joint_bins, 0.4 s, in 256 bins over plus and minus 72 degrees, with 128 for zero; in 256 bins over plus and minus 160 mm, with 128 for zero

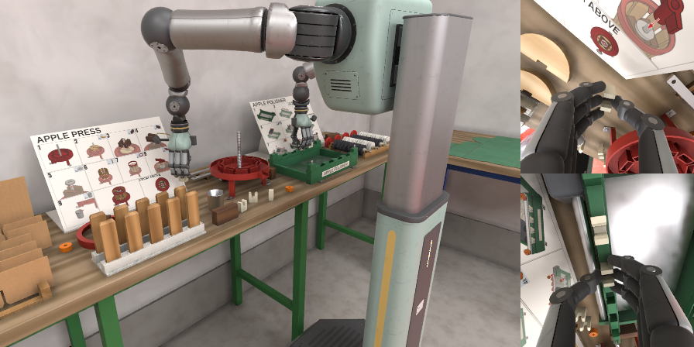R joints 93 45 -121 87 -63 7 -45, 532 -319 79, -7 3 -100, -100 4 7, 10, tips 0 -14 144, 23 10 146, 0 13 147, -23 10 145. L joints 97 38 -125 86 -60 7 -95, 568 285 96, 0 1 -100, 59 -81 -1, 11, tips 0 15 145, 23 -11 146, 0 -14 147, -23 -11 146. Torso joints 832. Base. Camera -430 884 499, 67 -66 -34, -70 -71 -1

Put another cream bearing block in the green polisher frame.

128 128 128 128 128 128 128 23 128 123 129 128 129 128 128 133 129 128 130 128 128 128 128 128 128 128 128 0 128 128 128 128 128 128 128 128 128 128 128 128 128 128 128 128
